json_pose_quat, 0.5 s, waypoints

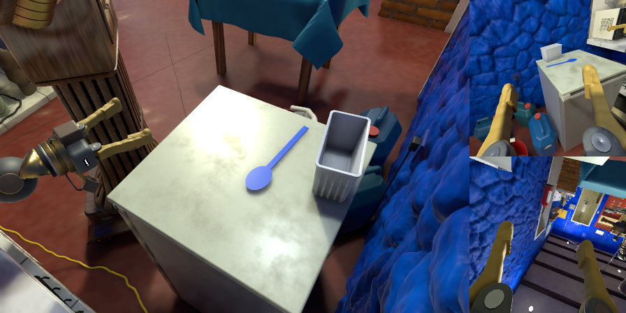R 203 -513 218, 87 49 -7, -49 87 1, 100. L 372 48 232, 40 -91 -7, -90 -41 13, 100. Camera 320 -968 623, 11 62 -78, 97 -22 -4
{"right": {"position": [0.203, -0.513, 0.218], "rotation": [0.659, -0.181, 0.708, 0.175], "gripper": 0.100}, "left": {"position": [0.372, 0.048, 0.232], "rotation": [0.409, 0.639, -0.357, 0.545], "gripper": 0.100}}

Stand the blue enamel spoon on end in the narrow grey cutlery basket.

{"right": {"position": [0.207, -0.512, 0.218], "rotation": [0.655, -0.240, 0.695, 0.176]}, "left": {"position": [0.372, 0.047, 0.233]}}
